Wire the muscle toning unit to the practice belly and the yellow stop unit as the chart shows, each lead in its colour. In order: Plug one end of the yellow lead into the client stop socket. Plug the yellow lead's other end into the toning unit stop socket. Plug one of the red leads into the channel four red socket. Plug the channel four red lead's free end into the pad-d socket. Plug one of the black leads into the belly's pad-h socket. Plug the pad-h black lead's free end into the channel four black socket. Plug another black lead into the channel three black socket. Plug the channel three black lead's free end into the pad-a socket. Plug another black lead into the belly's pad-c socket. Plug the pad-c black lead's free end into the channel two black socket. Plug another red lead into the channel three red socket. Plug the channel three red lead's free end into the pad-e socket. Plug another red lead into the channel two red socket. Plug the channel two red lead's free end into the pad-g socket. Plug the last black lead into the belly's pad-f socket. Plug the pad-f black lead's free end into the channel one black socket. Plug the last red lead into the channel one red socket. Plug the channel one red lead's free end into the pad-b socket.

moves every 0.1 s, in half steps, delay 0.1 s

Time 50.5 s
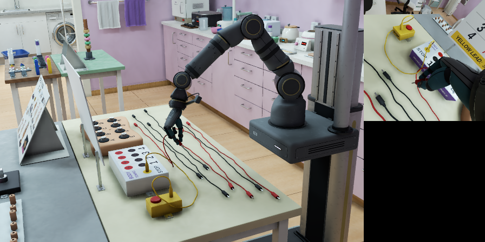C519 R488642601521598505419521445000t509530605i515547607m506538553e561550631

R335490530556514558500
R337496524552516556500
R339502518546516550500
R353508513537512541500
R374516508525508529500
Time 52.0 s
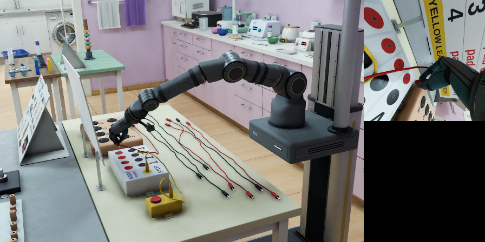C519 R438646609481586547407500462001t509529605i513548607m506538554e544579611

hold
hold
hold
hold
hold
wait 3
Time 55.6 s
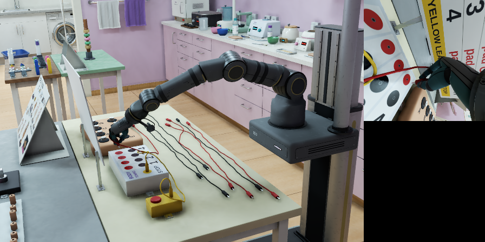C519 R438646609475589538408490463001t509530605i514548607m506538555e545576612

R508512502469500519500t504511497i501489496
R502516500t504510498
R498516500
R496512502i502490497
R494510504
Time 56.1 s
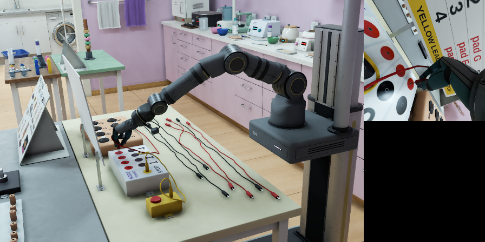C519 R438649609468591525409478465001t509529605i513548606m506538555e545574614

R496510504
R500510502
hold
hold
Rt504510497i501489496
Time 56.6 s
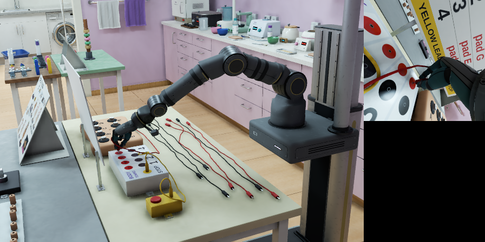C519 R438650609468591525409478465000t510530605i514548607m506538555e545575614

Rt503512497i501487496
Rt504513496i502486495m500500499
Rt504514496i502485495
Rt505516495i503483494
Rt505517494i503483493m500500499
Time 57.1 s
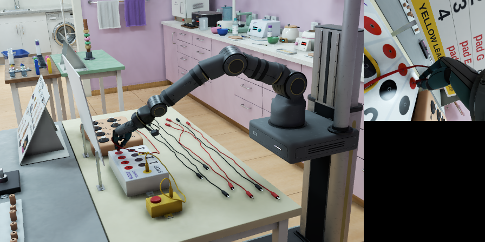C519 R438651609468591525409478465000t509531605i514548607m506538554e545575614

hold
Rt503511496i498490496
Rt503506498
Rt503505498i497495498
Ri500493496
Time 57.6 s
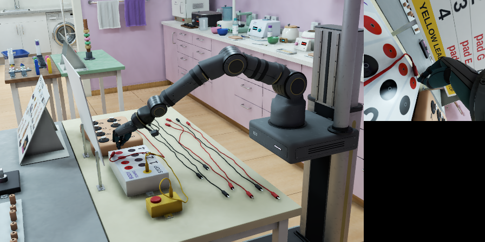C519 R438651609468591525409478465000t508541602i516538604m506538553e545575614

R500500500i501493497
R500504500i500494497
R500508500500500502500t504503499i498497498m500500499
R502510502498500504500t503497502i496503501
R502510502498500506500i499503501m500500501
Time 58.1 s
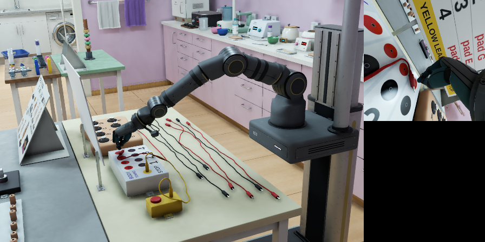C519 R438652609467591525409477465000t508541602i516537603m506538552e545575613

R502508502496500508500m500499503
R502508502498500508500t505498501m500499504
Rt504498500
Ri500502501
hold
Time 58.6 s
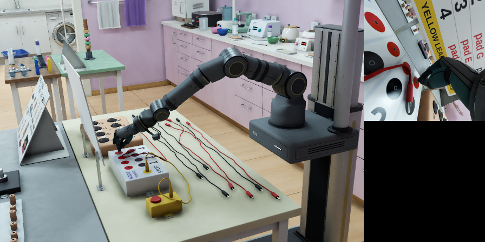C519 R438653609463590524410473465000t508540602i516538603m506537556e545576612

R500500500i501502501
Rm500500501
Rt503498501
hold
hold
hold
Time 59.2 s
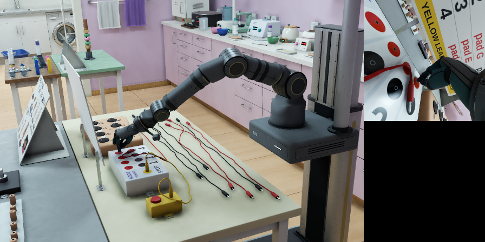C519 R438653609463590524410473465000t508540602i517538604m506537557e545576612

Rt502497500i501503501
Rt502493501i500507502m500500502
R500498500t502487502i500514503m500500504
Rt502484502i499518503m499500505
hold
Rt501494501i498506500
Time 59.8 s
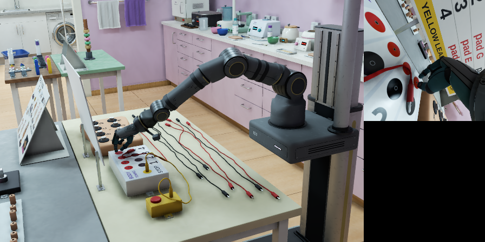C519 R438653609463590524410473465007t510525603i516554607m505536562e545576612

Rt501498501
R500498502502500498500t501500501i498500500
R496488502514502489500t501500500i498500499
R494474500529502477500
R492464498539504469500t501500500
R492462498541504467500t502501501i499500500
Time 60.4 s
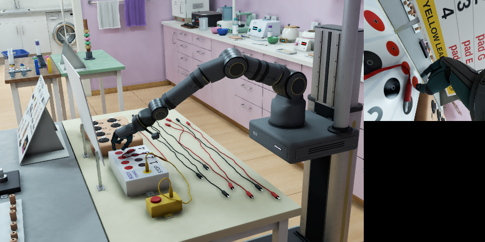C519 R438651609470590532408482464010t511523604i514555605m505537563e545577610

R496472500531504477500
hold
hold
hold
hold
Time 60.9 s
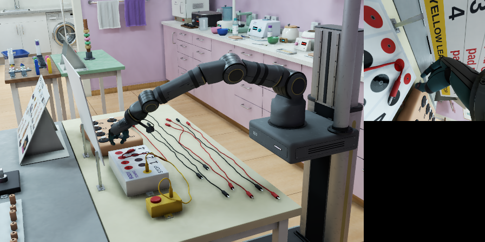C519 R438647610482586547407500464009t513524605i513555606m505537563e544581610

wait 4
R500500502
hold
hold
R502484502t500498500i500501500
R504468502496504500500
R508450502484518499500
R514444502468538501500
R522456505456554502500
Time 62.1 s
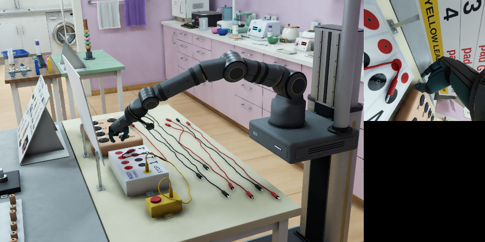C519 R438642610484588544405498469011t513522605i513556606m505537563e545577610

R528474505446564502500
R532496505444568502500
R534514505442570500500
R534530505444568500500
R530542505450564500500
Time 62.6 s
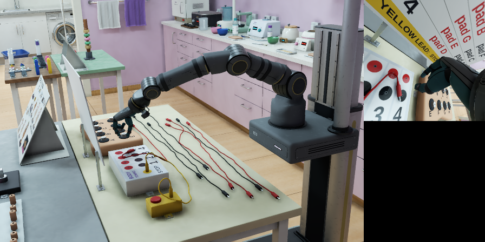C519 R445639610496599513401494516011t513522605i513556606m505537563e548572609

R522544505464548501500
R514542502478528501500
R508530502490512502500
hold
hold
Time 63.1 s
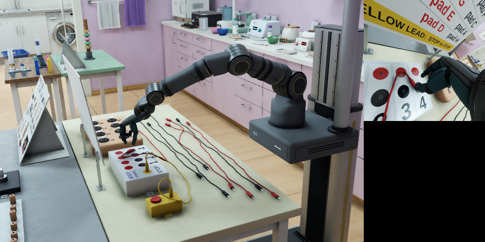C519 R449647609496600492409500542011t513522605i513556606m505537563e549573607

hold
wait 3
R500504500
R500512500500500498500
R498526500
R498536502
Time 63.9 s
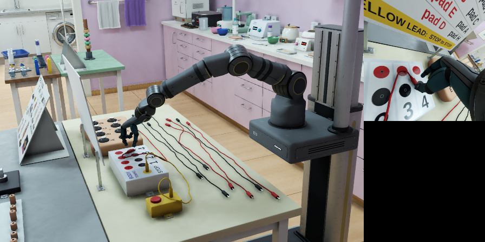C519 R449649609497600492409500542011t513522605i513556606m505537563e548574607

R498534502
R500526502
R500514500
hold
hold
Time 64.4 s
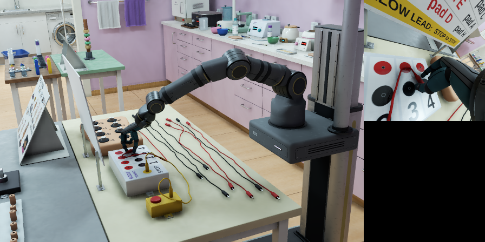C519 R448655610497600492409500542011t513522605i513556606m505537563e547576607

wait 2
Rt500507500i500494500
hold
Rt500507500i500494500
Rt500506500i501493500
Rt500503499i501496499
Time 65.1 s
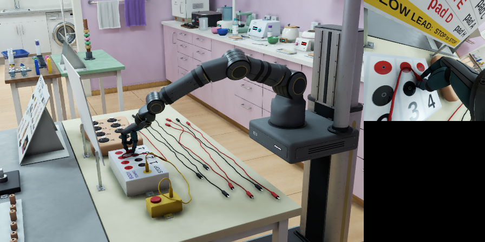C519 R448654609497600492409500542003t513528605i513551606m505537563e547576607

Rt500506497i501493497m501500498
Rm501500497
Rt501509498i501492498
Rm500500497
hold
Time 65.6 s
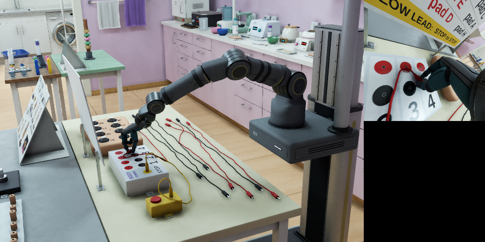C519 R449655609497600492409500542001t512529605i513549606m506537560e547576607

R500500502500498500500
R500498500500490500500m500500497
R500498500500478500500
R500498498500466500500
R498496498500458500500
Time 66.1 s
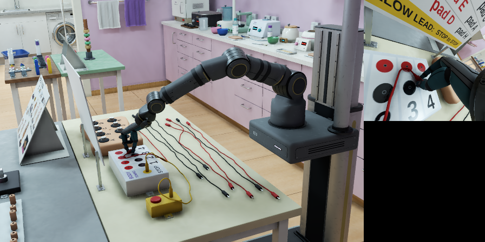C519 R449654609498600492406501533001t512529605i513549606m506537556e546574610

R498496498500456500500
R498496496498454500500
R500496496498454500500
R500496496498454500500
R500496496498454500500
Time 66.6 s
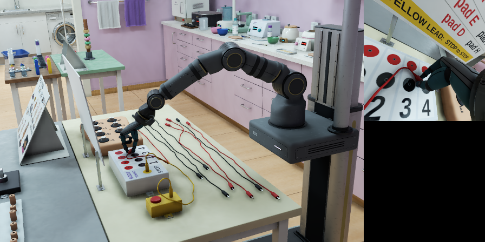C519 R449654608501600492400501501001t513529605i513549606m506537556e544571622

R498498498498452500500
R498500498498452500500
R498500498500452500500
R500500496500454500500
R500500496498458500500
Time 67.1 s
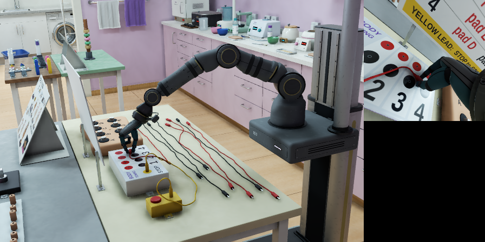C519 R449654608504600493405501468001t513529605i513549606m506537556e541575635

R500500498498464500500
R498500500498476500500
R500500500500486500500
hold
hold
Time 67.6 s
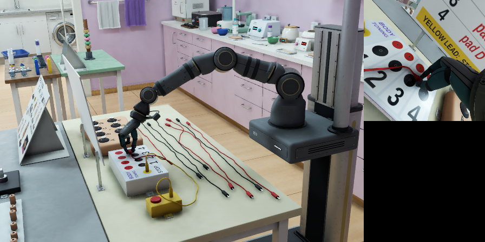C519 R449654607505600493412501452001t513529605i513549606m506537556e540579639

hold
hold
Rt502506498i501494498
Rt500502499i500498499
Rt500499500i500501500
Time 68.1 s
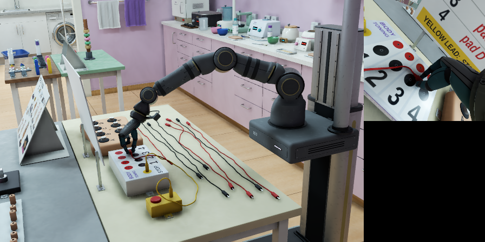C519 R449654607505600493412501452002t513529605i513549606m506537556e540579639

Rt500499500i500501500
Rt500498500i500502500
Rt500498500i500502500
Rt500495500i500505500m500500501
Rm500499503
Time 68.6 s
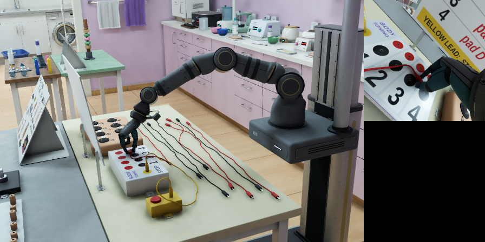C519 R449654607505600493412501452007t513525605i513553606m506537556e540579639

Rt500498499i499503499
Rm500499503
Rm500500502
Rm500500502
R500498500m500500502
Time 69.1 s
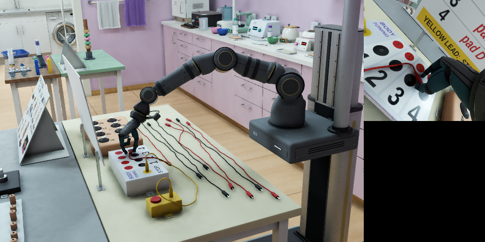C519 R449654607505600493412501452010t513523604i512556605m506536560e540579639

R500488500502500502500i500499500
R500478498506500504500m500501501
R502472492522502511500
R506472488539504517500m499501501
R507476484551504524500
R509480484557504528500
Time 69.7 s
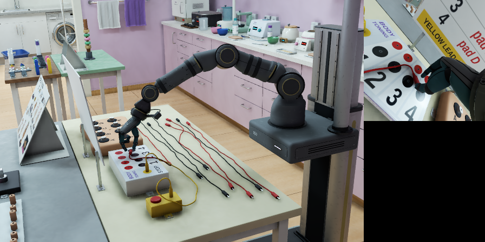C519 R449651606498600506411501454010t513523604i513555605m505537562e543571631

R507484484559504528500
R507486484559506528500
R507486482559506528500
R509486480557506528500
R507484478547504526500
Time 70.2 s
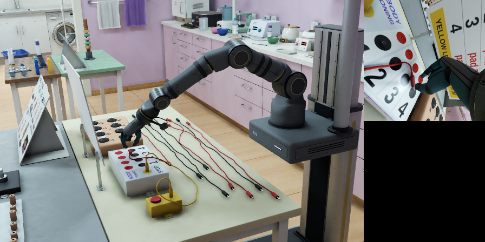C519 R450648605481588545410502457010t513523604i513555605m505537562e552570605

R507484480535502519500
R504488486
hold
R502498498504500502500
hold
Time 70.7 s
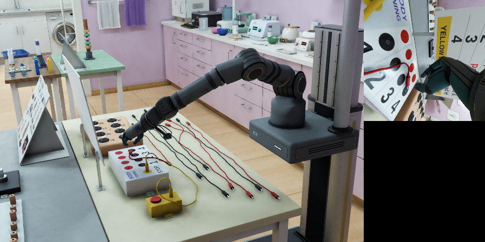C519 R451645602473575560409500459010t513523604i513555605m505537562e557574594

hold
hold
hold
R498500504502504500500
R496500506504508500500
R492504510510516502500
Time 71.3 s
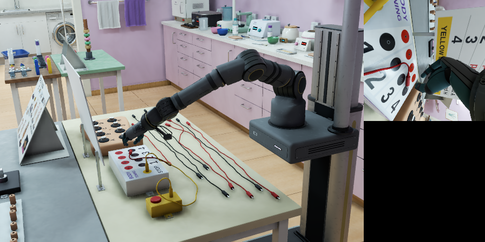C519 R451645602474574562408501460010t513523604i513555605m505537562e557575593

R490508512514522504500
R488514512518526505500
R490518510518528507500
R490522508518530507500
R492528506518528507500
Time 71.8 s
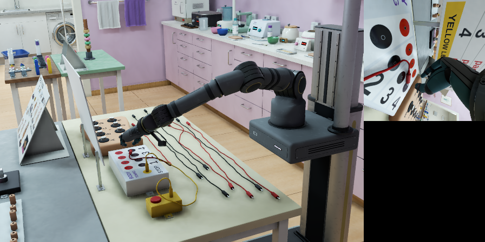C519 R449647604482567572403501475010t513523604i513555605m505537562e555584590

R494536506514524504500
R496544504510516502500
R498540504
R498530502
R500516502502500500500
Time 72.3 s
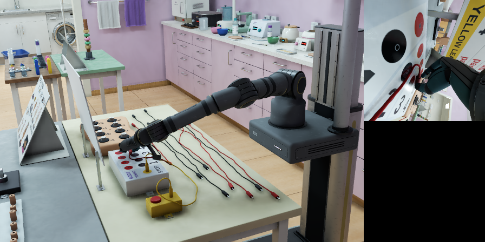C519 R448655605491560579401500488010t513523604i513555605m505537562e550599592

hold
hold
R500502502
hold
hold
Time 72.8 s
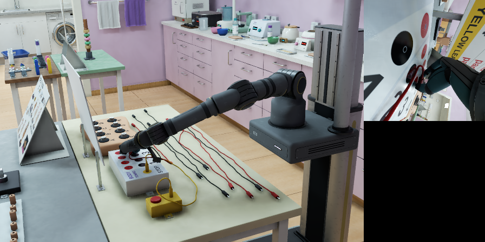C519 R448655605490560580401500488010t512523604i512555605m505537562e550600592

Rt501504500i501495500
hold
Ri501495500
Rt500504500i501493499
Rt500504500
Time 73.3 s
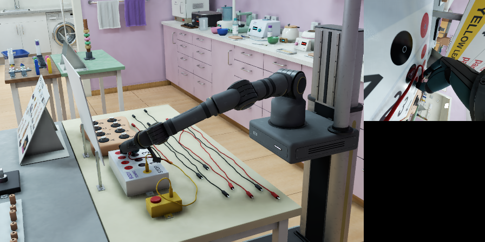C519 R448655605490560580401500488005t512527604i513553606m505537562e550600592

Ri501493499
Rt501500500i501494500
Rt501502499i501495498
Rt501507498i502491497m500500498
Rt501512496i502487495m500500497
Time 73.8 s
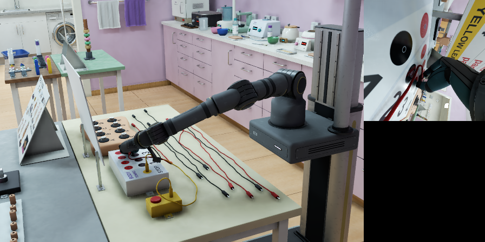C519 R448655605490560580401500488002t513528604i513550606m505537562e550600592

Rt501512496
Rm500500497
R500494502
R500476502i502487495m501500497
R496446504488502498500
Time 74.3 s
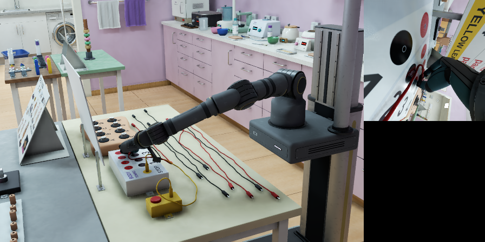C519 R448655606491560580401500488001t513530604i513549605m505537558e550599592

R492412508466504493500t500507498i501491497m500500497
R486400513440508488500i501493498
R479408519418508485500t500505499i501495499m500500498
R475428521404506485500t501506498i501494498
R473446525398504488500t501508498i501492497m500500499
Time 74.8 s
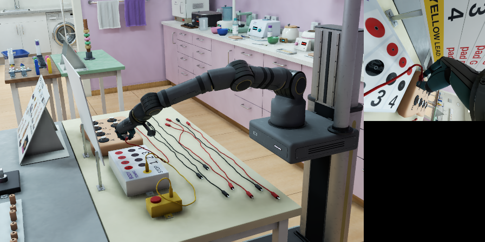C519 R446639607499586551400504492002t513529604i513549606m506537555e547580603

R475460525394502492500t501509497i501491496m500500499
R475472527394500498500t501510497i502490497
R475486527394500500500t501512496i502489496m500501499
R475500527394504502500
R475520525398506504500
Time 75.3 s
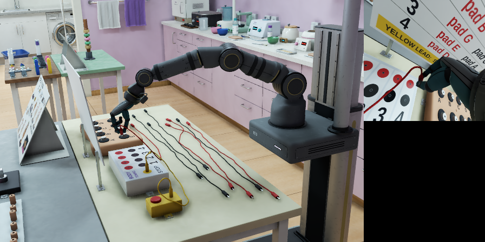C519 R441635609503598480401501490001t513529604i514549605m506538553e542574629

R479544523406510507500
R483558519426510507500e481566585
R490562514454508504500
R494550508
R498532502t501509498i501493498m500500499
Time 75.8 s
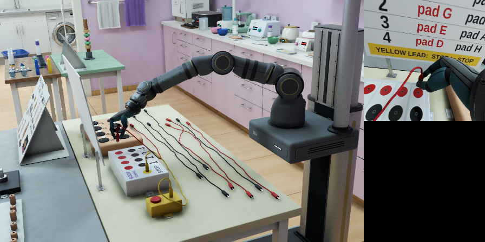C519 R437644611498578438400495496001t513529604i514548605m506538553e538585644

Rt501505499i500496499m500499500
Rm500499501
Rm500499502
hold
hold
hold
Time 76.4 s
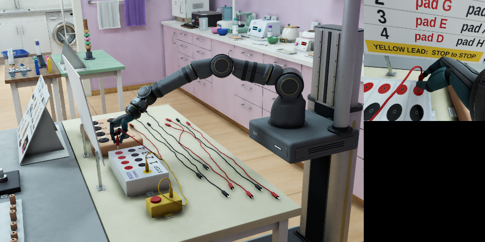C519 R437646612498578437400495497002t513529605i513549606m506537555e538586645

R502510498504500496500
R504518496508500494500
R504522494
R502518496
R500514498
R498512500
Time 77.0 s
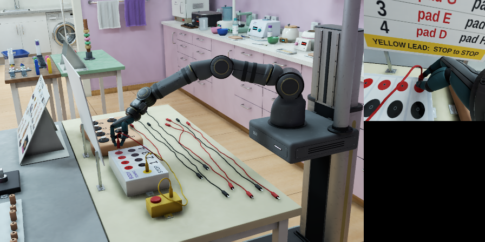C519 R438649611500580440400497497002t513529605i513549606m506537555e537587643

R500510500
R500508500
hold
hold
hold
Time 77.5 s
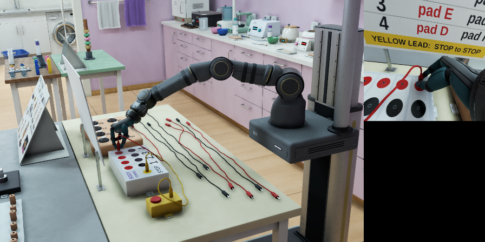C519 R438651611500580440400497497002t513529605i513549606m506537555e537588643

hold
Rt500507498i501493498
Rt500508497i501492497
Rt500509497i501491497m500501499
Rt501510496i502490496
Rt500507498i501494498
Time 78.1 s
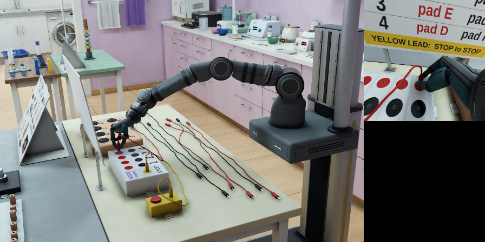C519 R438651611500580440400497497001t513529604i513549605m506538554e537588643

Rt500505499i501495499
Rm500499501
hold
R500504500t500509497i501491497
R500508500t501515494i502486494
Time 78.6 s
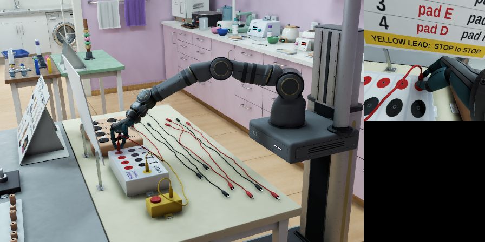C519 R438651611500580440400497497001t513529604i514549606m506537554e537588643

R500510500t502520492i503481492m500500499
R500512500t502522490i504479490m500501499
R500512500t503524489i504476488
Rt503526488i503474486m500501499
R500510500t503525488m500500499
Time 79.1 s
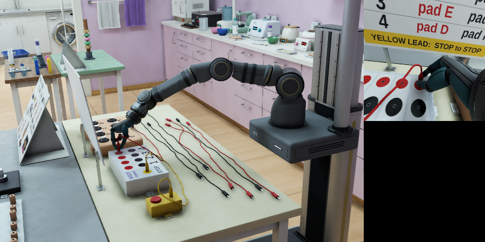C519 R438652611500580440400497497000t513531604i514549605m506538554e537589643

hold
R500510500
R500514500
R502518500
R502522500
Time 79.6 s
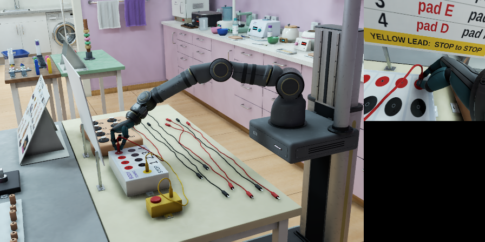C519 R438653611500580440400497497000t514531604i514549605m506538553e537590643

R502524500
R502526500
hold
hold
R502512498
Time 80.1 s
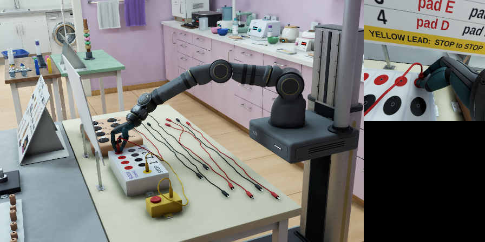C519 R438654611499580440400496497000t515531604i514549605m506538553e537591644

R502506498
R502502498
hold
hold
R502504500
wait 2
R502502500t500513495i502486494
R502500500t500501500i500499500
R500498500t500499500i500501500
R500498500t500498500i500501500
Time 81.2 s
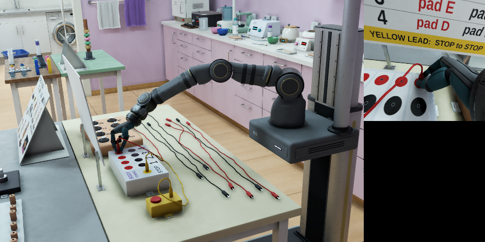C519 R438654611500580440400497497002t514530604i513550606m506538553e537590643

R500488504t500498500i500501500
R502474508t500498500i500502500
R501444518t500496500i500504499m500499504
R505418526t499496500m500499503
R513396534i500502500m500499506
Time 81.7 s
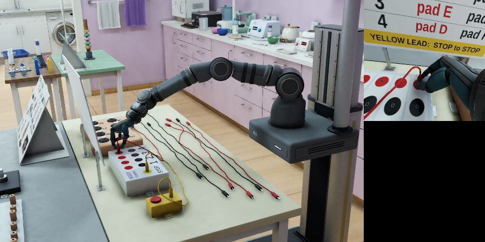C519 R438649613500580440400497497007t514526604i513554605m506537555e538586644

R527390541m500500504
R552400544
R576418547m500500502
R594446545
R599468544m500500502
